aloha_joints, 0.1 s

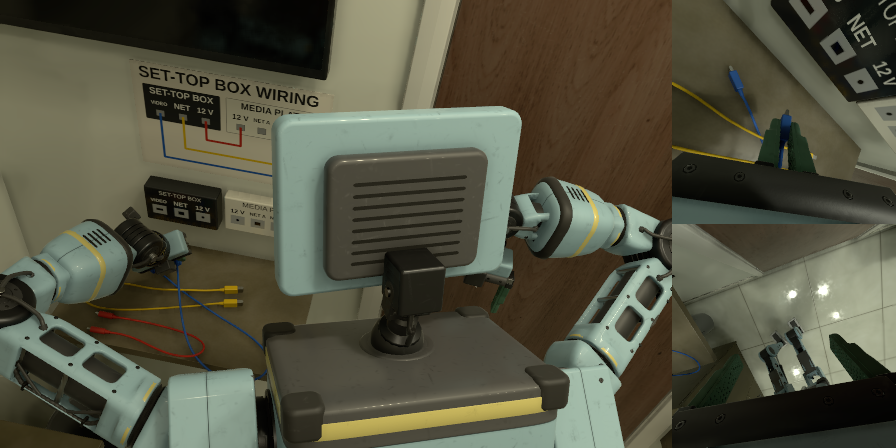R joints 153 54 -88 135 -55 96 -72, 311 -207 243, 1 0 -100, -42 -91 0, 110. L joints -26 121 42 107 -93 32 60, 598 312 97, 56 -27 -78, 7 -92 38, 11. Torso joints 376. Base. Camera -306 238 1010, 72 -22 -66, -19 -98 11
[-0.457, 2.111, 0.730, 1.874, -1.631, 0.550, 1.051, 0.10, 2.674, 0.950, -1.530, 2.360, -0.960, 1.681, -1.254, 1.00, 0.376, 0.000, 0.000, 0.000]

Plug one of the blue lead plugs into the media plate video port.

[-0.614, 2.025, 0.917, 1.837, -1.217, 0.516, 0.609, 0.00, 2.666, 0.951, -1.535, 2.364, -0.968, 1.677, -1.254, 1.00, 0.379, 0.000, 0.000, 0.000]
